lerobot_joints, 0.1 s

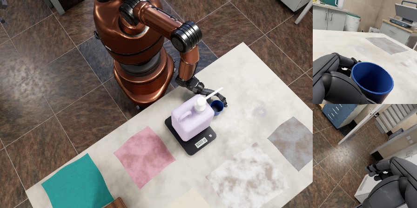R joints -34 53 34 25 113 -91 -145, 552 84 1403, 0 0 -100, 100 0 0, 81, tips 13 -10 103, 18 89 104, 3 90 105, -11 90 102. L joints 102 47 9 116 15 -74 72, -50 703 927, 28 87 -42, 95 -30 1, 80, tips 13 7 104, 17 -87 105, 4 -85 106, -11 -85 102. Torso joints 213. Camera 358 931 2163, -14 -32 -94, -82 57 -7
{"right_j1.pos": -33.7, "right_j2.pos": 52.9, "right_j3.pos": 34.3, "right_j4.pos": 24.5, "right_j5.pos": 113.1, "right_j6.pos": -90.8, "right_j7.pos": -144.9, "right_grip.pos": 100, "right_thumb_x.pos": 12.5, "right_thumb_y.pos": -10.3, "right_thumb_z.pos": 103.3, "right_index_x.pos": 17.8, "right_index_y.pos": 89.0, "right_index_z.pos": 104.3, "right_middle_x.pos": 3.3, "right_middle_y.pos": 89.6, "right_middle_z.pos": 105.3, "right_ring_x.pos": -10.6, "right_ring_y.pos": 89.9, "right_ring_z.pos": 102.2, "left_j1.pos": 102.4, "left_j2.pos": 47.4, "left_j3.pos": 9.0, "left_j4.pos": 115.8, "left_j5.pos": 15.1, "left_j6.pos": -73.7, "left_j7.pos": 71.9, "left_grip.pos": 100, "left_thumb_x.pos": 12.8, "left_thumb_y.pos": 7.1, "left_thumb_z.pos": 104.3, "left_index_x.pos": 17.3, "left_index_y.pos": -87.0, "left_index_z.pos": 104.9, "left_middle_x.pos": 4.0, "left_middle_y.pos": -84.8, "left_middle_z.pos": 105.6, "left_ring_x.pos": -10.6, "left_ring_y.pos": -84.6, "left_ring_z.pos": 102.1, "t1.pos": 212.8}

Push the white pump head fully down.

{"right_j1.pos": -33.7, "right_j2.pos": 52.9, "right_j3.pos": 34.3, "right_j4.pos": 24.7, "right_j5.pos": 113.1, "right_j6.pos": -90.7, "right_j7.pos": -144.8, "right_grip.pos": 100, "right_thumb_x.pos": 12.5, "right_thumb_y.pos": -10.3, "right_thumb_z.pos": 103.3, "right_index_x.pos": 17.8, "right_index_y.pos": 89.0, "right_index_z.pos": 104.3, "right_middle_x.pos": 3.3, "right_middle_y.pos": 89.6, "right_middle_z.pos": 105.3, "right_ring_x.pos": -10.6, "right_ring_y.pos": 89.9, "right_ring_z.pos": 102.2, "left_j1.pos": 102.6, "left_j2.pos": 47.1, "left_j3.pos": 8.8, "left_j4.pos": 116.6, "left_j5.pos": 14.7, "left_j6.pos": -74.2, "left_j7.pos": 72.2, "left_grip.pos": 100, "left_thumb_x.pos": 12.9, "left_thumb_y.pos": 6.6, "left_thumb_z.pos": 105.0, "left_index_x.pos": 18.3, "left_index_y.pos": -87.0, "left_index_z.pos": 104.9, "left_middle_x.pos": 3.1, "left_middle_y.pos": -84.8, "left_middle_z.pos": 105.7, "left_ring_x.pos": -10.5, "left_ring_y.pos": -85.1, "left_ring_z.pos": 102.0, "t1.pos": 212.8}
